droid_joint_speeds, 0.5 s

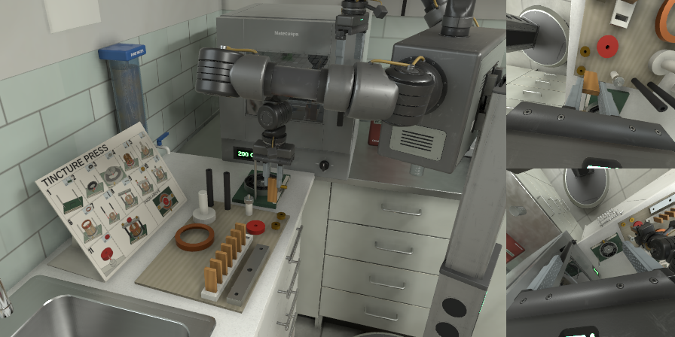R joints 141 7 -88 119 -67 47 -147, 316 -21 1386, 0 0 -100, 0 100 0, 110. L joints 97 30 -113 125 -71 -7 111, 414 204 1055, 0 0 -100, 95 30 0, 27. Torso joints 908. Base. Camera -175 1094 1650, 53 -71 -46, -80 -60 0

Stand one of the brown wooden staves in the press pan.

[0.00, 0.00, 0.00, 0.00, 0.00, 0.00, 0.00, 0.00, -0.02, -0.38, 0.11, -0.43, -0.03, 0.17, 0.03, 1.00, 0.000, 0.000, 0.000, 0.000]
